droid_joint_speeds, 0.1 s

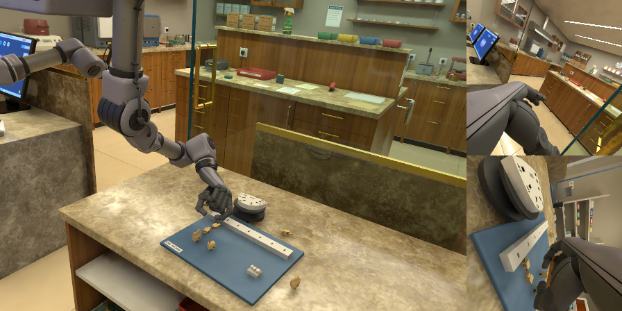R joints -5 -8 63 -50 -101 86, 191 -323 49, -69 -11 -72, 6 -99 9, 12, tips 16 28 108, 23 65 109, 5 43 74, -11 40 66, -27 38 60. L joints -28 10 132 156 41 -75, 423 217 310, 80 -37 -47, -43 -90 -3, 96, tips 15 12 123, 26 -105 124, 5 -106 125, -16 -106 122, -40 -102 103. Torso joints 727. Base. Camera -473 -778 580, 79 47 -39, 54 -84 9

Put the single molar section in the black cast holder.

[0.12, 0.02, -0.20, 0.07, -0.14, 0.21, 0.88, 0.000, 0.000, 0.000, 0.000, 0.000, 0.000, 0.000, 0.000, 0.000, 0.000, 0.000, 0.000, 0.000, 0.000, 0.000, 0.00, 0.00, 0.00, 0.00, 0.00, 0.00, 0.00, 0.000, 0.000, 0.000, 0.000, 0.000, 0.000, 0.000, 0.000, 0.000, 0.000, 0.000, 0.000, 0.000, 0.000, 0.000, 0.000, 0.000, 0.000, 0.00]
